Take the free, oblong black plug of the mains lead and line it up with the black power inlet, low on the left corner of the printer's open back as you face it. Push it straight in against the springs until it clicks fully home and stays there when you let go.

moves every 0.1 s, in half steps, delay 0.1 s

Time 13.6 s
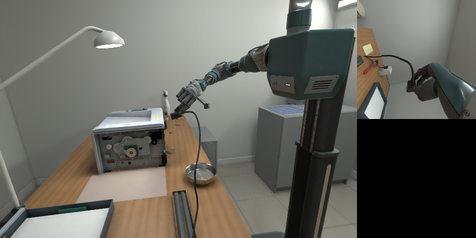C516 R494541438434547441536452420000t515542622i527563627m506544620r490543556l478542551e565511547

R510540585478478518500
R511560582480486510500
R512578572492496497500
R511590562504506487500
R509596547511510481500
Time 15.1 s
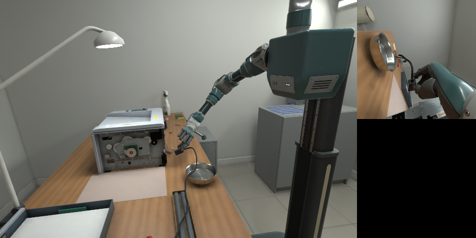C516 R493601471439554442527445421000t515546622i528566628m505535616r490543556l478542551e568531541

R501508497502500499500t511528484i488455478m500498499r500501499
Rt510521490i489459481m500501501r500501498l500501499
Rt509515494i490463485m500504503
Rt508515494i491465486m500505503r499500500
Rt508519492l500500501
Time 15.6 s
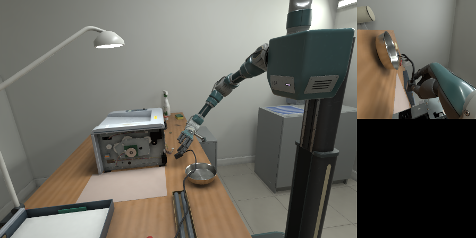C516 R493604471439555443525446420000t516541624i527563628m505536617r490544554l478543550e567533540

Rt508523490i492470486r500500501
hold
hold
Rt508526489i492472487l501499500
hold
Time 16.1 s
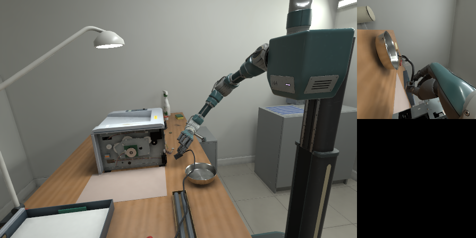C516 R493604471439555443525446420000t517536625i526559627m505540619r490543555l478543551e567533540

hold
hold
hold
hold
R500504504502500504500
R497512513505502509500
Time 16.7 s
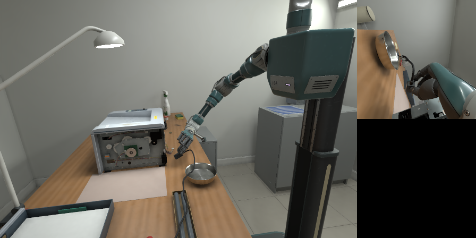C516 R493604471439555443525446420000t517536625i526559627m505540619r490543556l478542551e567533540

R494520519509504513500
R489524522511506517500
R489524522512508519500
R489522519510508520500
R488516515510508520500
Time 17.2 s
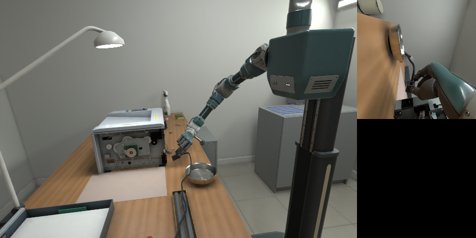C516 R490609476430551451528456415000t517536625i526559628m505540619r490543556l478542551e568535539

R488516511512506519500
R489512505510506515500t508529487i492470486m500499499
R493508504508504512500t508534484i492468484m500497498
R492504502504504507500t508529488i492470486m500499500
R491502500502502504500t508533485i491467484m500498499
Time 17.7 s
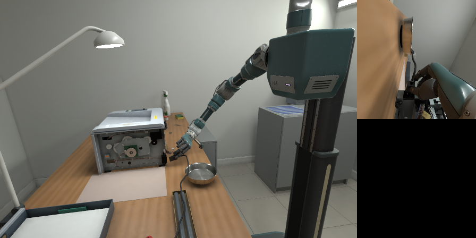C516 R486613479421545458528466410000t517537625i525560628m505539618r490543556l478542551e570539537

Rt509538480i491465482m499495497
Rt509542476i490462479m499493495
R502498499t510546472i489460477m499492494
Rt511548468i488457474m499493494
hold
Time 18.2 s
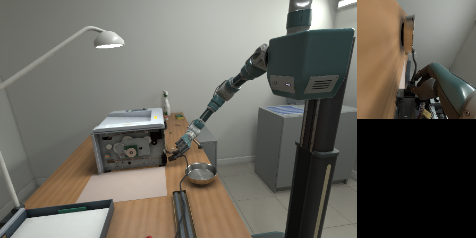C516 R485613479420544459528466410000t517539624i526561628m504534615r490543556l478542551e569539536

R500498500t511544470i488454472
R496496500496498502500t512541473m500498499
R494496501
R493498499
R496498500
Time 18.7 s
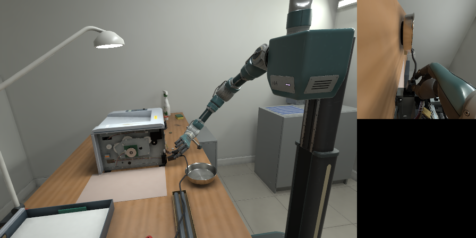C516 R484613479420543458529465411000t516543623i527564628m504532614r490543556l478542551e568540536

R496496502
Rt511536477i488454474m500500499
R496496502t512540473i487451472m500498498
R494496501500502500500
R493496499498504501500i487451472
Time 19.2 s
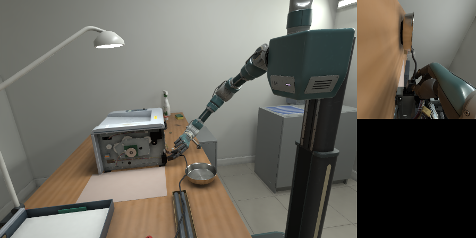C516 R483613480421543457529465411000t516544623i527565628m504532614r490543556l478542551e568540535

R491498496499508503500
R489498492501510502500
R502498499500498500500t510537474
hold
Rt510538474i485447472m499497499
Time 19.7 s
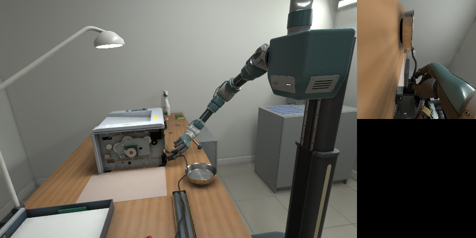C516 R483612480420543459527464411000t517546622i528567628m504531613r490543556l478542551e569541535

hold
hold
Rt511538474m500496497
R504498498
R509498500
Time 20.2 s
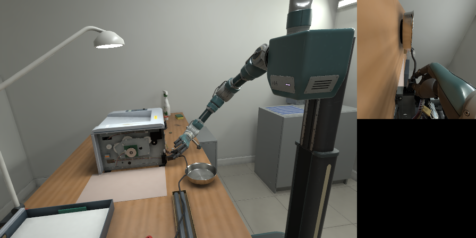C516 R483613480420543458527464411000t517547622i529568629m504530613r490543556l478542551e568540535

R512498501
Rt510535478i484447474m499499500
R506498499t510530482i485450476m500501501
Rt510534479i484448475m500499500
Rt511539473i483447472m500497497
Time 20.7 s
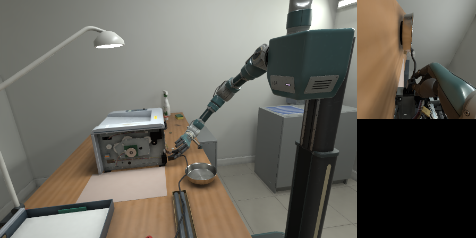C516 R484613480420543458527464411000t516546623i529567629m504531614r490543556l478542551e569540536

Rt511541471i483447471
Ri482447471m499496497
hold
hold
hold
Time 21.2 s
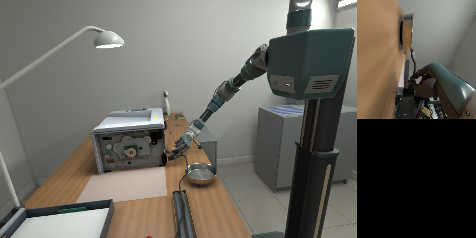C516 R484613480420543458527464411000t515547623i530566629m504529613r490543556l478542551e569540536

hold
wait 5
R508498498501506497500t513541471
R513496498502514495500
R520494499503524489500
R523494497504532487500
